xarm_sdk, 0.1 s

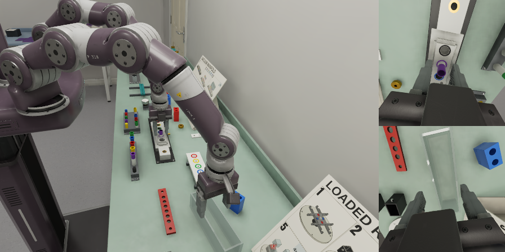R 466 -504 914, 0 0 -100, 100 9 0, 72. L 432 -22 863, 0 0 -100, -100 10 0, 38. Base. Camera 241 -871 1436, 30 79 -53, 94 -34 4
right.set_servo_cartesian([466.0, -504.5, 914.1, -179.9, 0.1, 95.0])
right.set_gripper_position(647)
left.set_servo_cartesian([431.9, -22.1, 863.3, 180.0, -0.3, -95.6])
left.set_gripper_position(345)
base.move(0.0, 0.0, 0.0)

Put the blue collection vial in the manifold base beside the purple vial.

right.set_servo_cartesian([466.0, -504.6, 914.0, -179.9, 0.1, 95.0])
left.set_servo_cartesian([431.5, -21.6, 866.4, 180.0, -0.3, -95.6])
base.move(-0.1, 0.0, 0.0)
